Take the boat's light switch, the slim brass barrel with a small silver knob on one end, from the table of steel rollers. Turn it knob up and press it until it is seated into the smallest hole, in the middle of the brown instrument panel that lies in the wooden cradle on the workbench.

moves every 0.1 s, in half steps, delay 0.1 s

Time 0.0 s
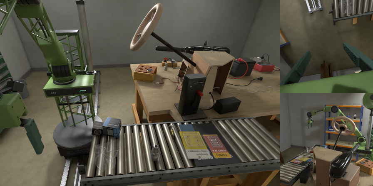C532 R426582311500600500598500521104e389494418

hold
B501500503
B505500509
B511500519
B517500529
B522499538
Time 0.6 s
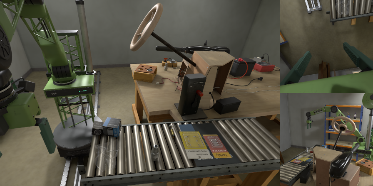C532 R436582312500600500597500524104e393494417

B527498546
B531497553
B535495560
B540493566
B543491571
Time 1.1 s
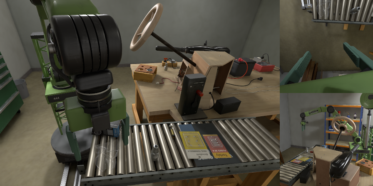C532 R483582318500600500590500543104e418494412

B545488574
B546484577
B546481579
B546478580
B544475579
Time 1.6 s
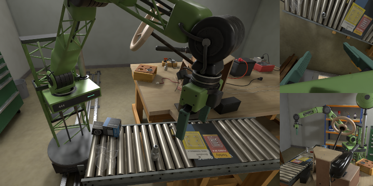C532 R544582340500600500574500568104e454494411

B541474577
B537473574
B533472570
B529473565
B524475559
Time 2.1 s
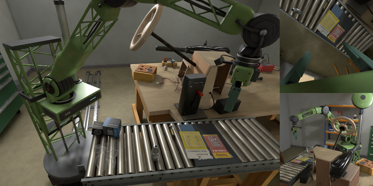C532 R586582374500600500551500586104e481494418

B520477552
B516480544
B512484536
B509488528
B506492518
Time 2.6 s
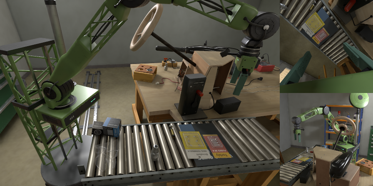C532 R603582401500600500536500593104e493494426

B502496508
hold
hold
hold
hold
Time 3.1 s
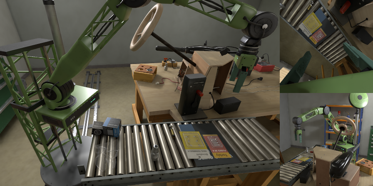C532 R605582405500600500533500594104e494494428

hold
hold
R490512504500508500500
R476526509499516499500
R463538513496522498500
R455546517497528500500
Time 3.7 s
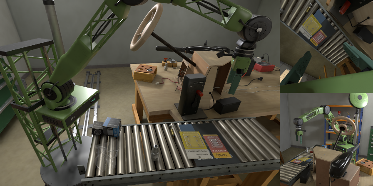C532 R601586406501600499541501591104e493492429

R450556519497532500500
R444558519496534498500
R441558519497536497500
R444562519497536497500
R443560520496534498500
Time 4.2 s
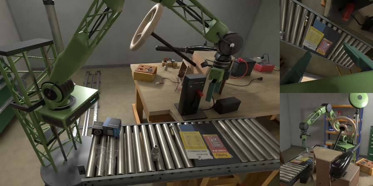C532 R586602411501600496568502573104e486485432

R441560522496534498500
R441560519499536499500
R440560518499536499500
R440560518497536497500
R441560519497534497500
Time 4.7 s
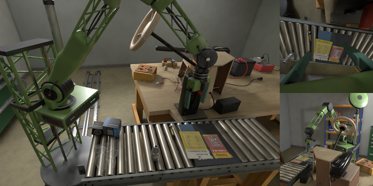C532 R570619416502600492589502546104e482482435

R440562520499534499500
R440562520499536499500
R446554518499532499500
R453546514499526499500
R464536509499520499500
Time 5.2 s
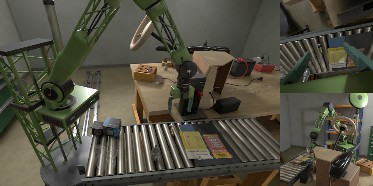C532 R554635422501600490599500516104e482482438

R476524506500514500500
R489510502
R499504501500502500500
R500500500
hold
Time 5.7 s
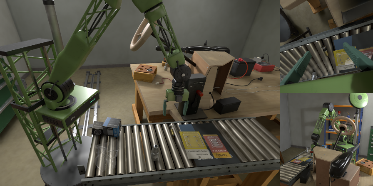C532 R550640423501599490600500507104e483483438

hold
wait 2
R497508494494498500460
R495518488489498500460
R495528483482498498460
R494532479476496498460
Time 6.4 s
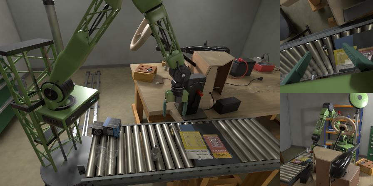C532 R549642421501599486600500508095e484483439

R491536478475496499460
R491536476475496499464
R491534476476496498500
R492530480479496498500
R495524486482496498500
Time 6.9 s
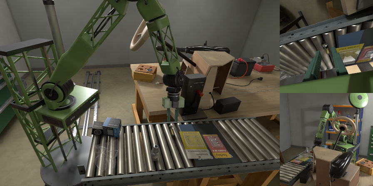C532 R547651415504593464599500511031e492490443

R498516489487498498500
R499510493493498498500
hold
R500500500499500501500
hold
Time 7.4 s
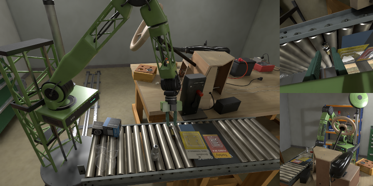C532 R546656412506589455599500514031e496493444

hold
hold
hold
R499506501501502499500
R499512501501504499500
R500518500
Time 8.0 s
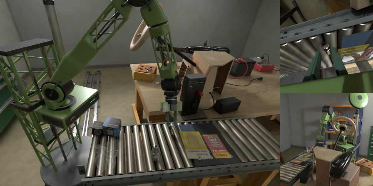C532 R546656413506589455599500513031e497494444

R500518500
R500516500
R500512500
hold
R500504500500500500469
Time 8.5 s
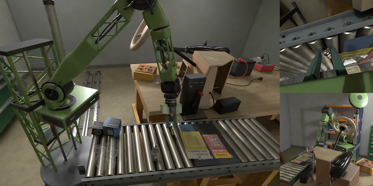C532 R546660413505589455599500512031e499496444

hold
hold
hold
hold
hold
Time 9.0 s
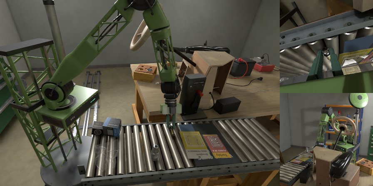C532 R546660413505589455599500512020e500497444

R500500500
hold
hold
R490480501504504499500
R480458502509510497500
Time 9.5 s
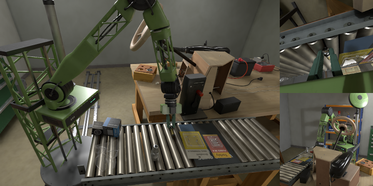C532 R546660413505589455599500512019e500497444

R472432502510514496500
R469418502513516496500
R462406503516518494500
R459402503514520492500
R450404502516522494500
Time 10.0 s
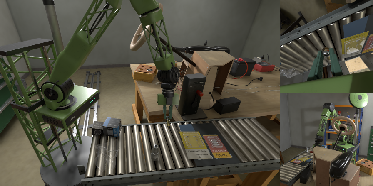C532 R538641413504593464600495498019e481481442

R442408502517522495500
R435416503519520494500
R426426503521520494500
R414438504523522495500
R405452503524522497500
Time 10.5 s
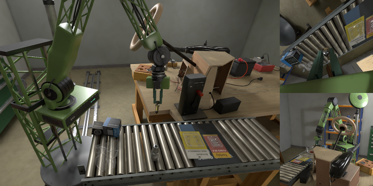C532 R521617414505598480597490477019e450463439

R398466505526522498500
R394478503526522498500
R392486502524522497500
R394490500523522498500
R402490501521520499500
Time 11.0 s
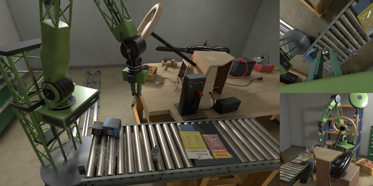C532 R493608415507600502589494455019e423453437

R416490504518518499500
R436488505514514498500
R459488503509510497500
R480494502504504499500
hold
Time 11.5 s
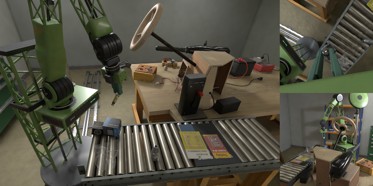C532 R473605415511598516581500442019e407449437

R501500499501500501500
hold
hold
hold
B498503499
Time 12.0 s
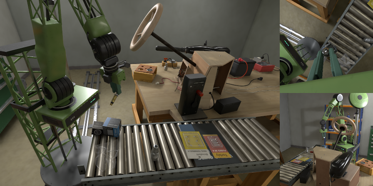C532 R473605415511598517581501441019e406449437

B495508498
B492514497
B489519496
B485524494
B482529492
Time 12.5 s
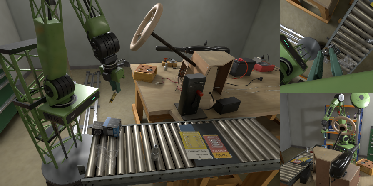C532 R471605422511598517580501440019e405449443

B479533491
B476537491
B474542490
B471546489
B468548488
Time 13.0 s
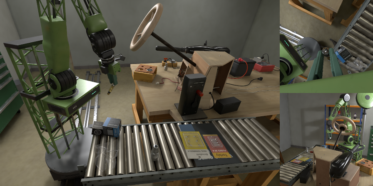C532 R464605442512598516578501438019e399449464

B465550487
B463553486
B462555486
B460556486
B458557485
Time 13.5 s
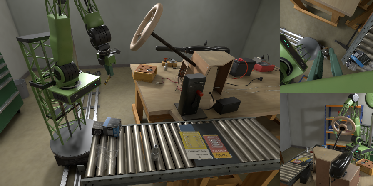C532 R454605471513598516575501434019e391449496

B456557485
B456557485
B456556485
B455554485
B456553486
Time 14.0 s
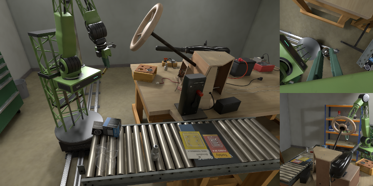C532 R443605504514598515571501429019e382449532

B457551486
B458548487
B460545487
B462542488
B464539489
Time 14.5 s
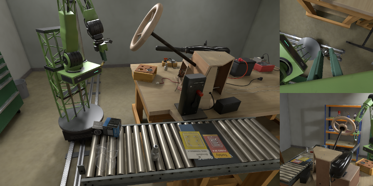C532 R433605534514598514567501426019e373449566

B466535490
B470531491
B474528492
B477523493
B481519494
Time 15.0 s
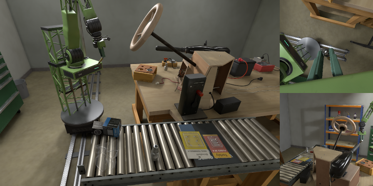C532 R426605555515598514564501423019e367449590

B485515495
B489510497
B494506499
hold
hold
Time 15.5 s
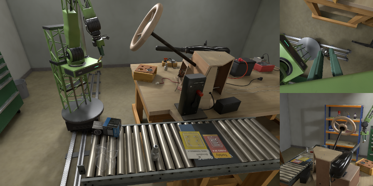C532 R423605562515598513563501423019e364449600

hold
hold
hold
R520504506504502496500
R545506513509502489500
R569510518512504483500
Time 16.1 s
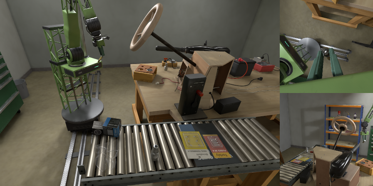C532 R424605562516598514563501422019e365449599

R584512526516506479500
R598514529521506475500
R602514531521506472500
R605512531521506472500
R606512532521506472500
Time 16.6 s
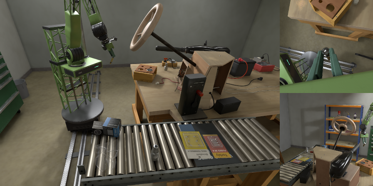C532 R448609569535589528559502420019e379453590

R605516531520508471500
R603518532521508470500
R603518532520510468500
R599520531518510470500
R587520532514510471500
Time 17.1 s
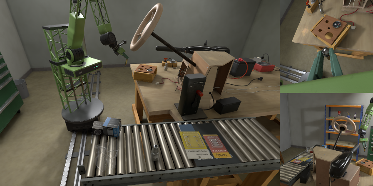C532 R476613579559571540554502416019e401462580

R574518527511510476500
R554512520508508482500
R535510511506504486500
R517506506503502492500
hold
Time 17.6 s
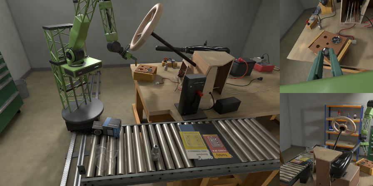C532 R494617585574554541549500413019e419472576

hold
hold
hold
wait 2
R514500509499500499500
R528500518494500497500
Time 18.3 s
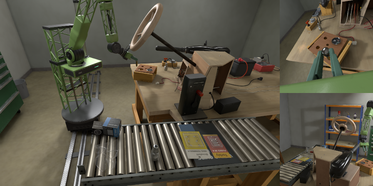C532 R495618585574553541548500412020e420473575

R541502527490500495500
R550502536489500494500
R558508542490502493500
R559512540490502493500
R551522535492500494500
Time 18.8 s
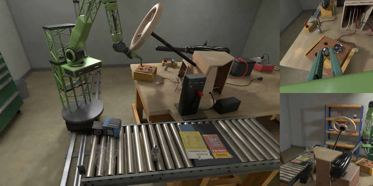C532 R506619594577552537548491413020e428475584

R537530525494500497500
R523528516
R512522510499500499500
R504512504
hold
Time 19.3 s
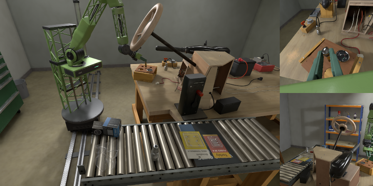C532 R516625600579552534547485413019e439481588

hold
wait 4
R500502497
R499506496
R497508497
R499510499
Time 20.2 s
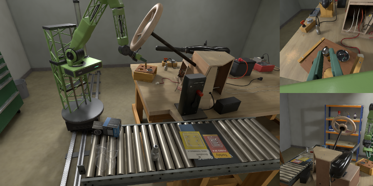C532 R516626600579552534547485413020e440482587

R499510499
R501510499
R500508500
R500510500
R501510499
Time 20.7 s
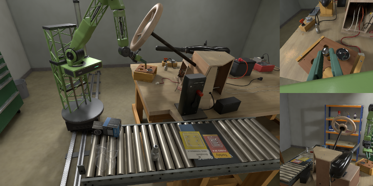C532 R516629599579552534547485413020e442484586

R503508497497500503500
R504506496496500504500
R503506497
R503508497501500501500
R503508497504500502500
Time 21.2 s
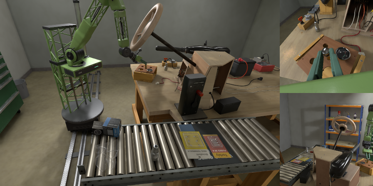C532 R516631599577554533548485414019e443485586

R502506496507500505500
R503506494511500506500
R502506496512500508500
R502508496512500508500
R502508496511500506500
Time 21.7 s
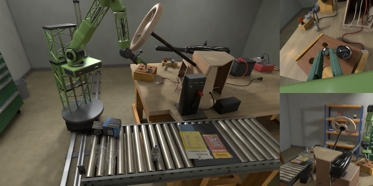C532 R517633598575555538548494413019e444486583

R502510496
R501512499
R500512500
R500510500
R500510500
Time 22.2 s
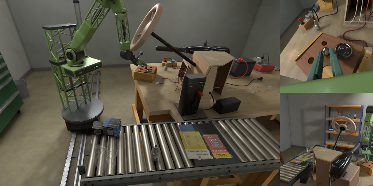C532 R517636597573555540548500413019e447489581

R500510500
R500512500
R500510500
R500510500
R500510500
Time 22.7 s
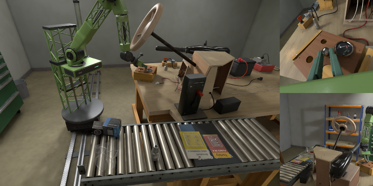C532 R517639597573555540548500412019e449491580

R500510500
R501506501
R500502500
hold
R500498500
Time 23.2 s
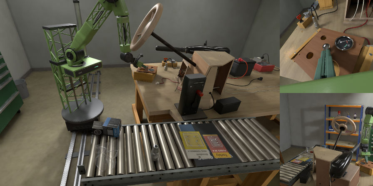C532 R517641597573555540548500413000e451493579

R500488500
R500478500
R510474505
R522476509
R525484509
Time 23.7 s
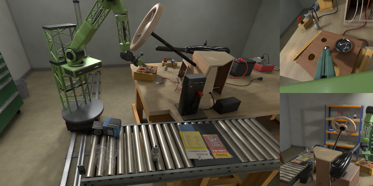C532 R518637598573555540548500412000e448490581

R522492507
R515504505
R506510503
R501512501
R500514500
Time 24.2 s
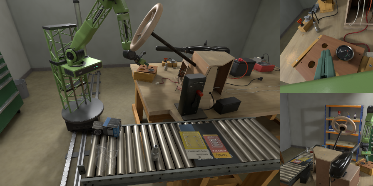C532 R523636599573555540548500413000e449490584

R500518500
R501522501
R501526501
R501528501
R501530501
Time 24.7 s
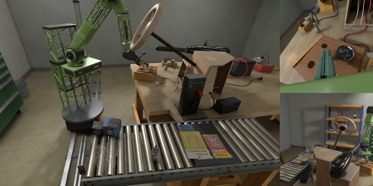C532 R523636599575553541548499412000e450491583

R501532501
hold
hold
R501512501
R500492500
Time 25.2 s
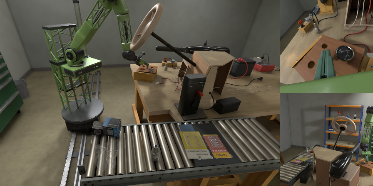C532 R523636599575552541548499412000e450491583

R486464494
R468438483500500500540
R445440470500500500540
R432456462500500500540
R432466462500500500540
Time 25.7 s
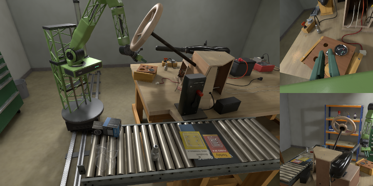C532 R514625594574555540548500412018e437481583

R440474468500500500535
R456482476
R471488483
R485496492
hold
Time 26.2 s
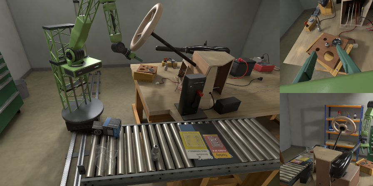C532 R501619587574554540548499412060e424474578

hold
hold
hold
R500500500
hold
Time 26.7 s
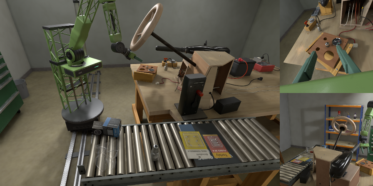C532 R501619587574554540548500412060e424474578

hold
hold
hold
hold
hold
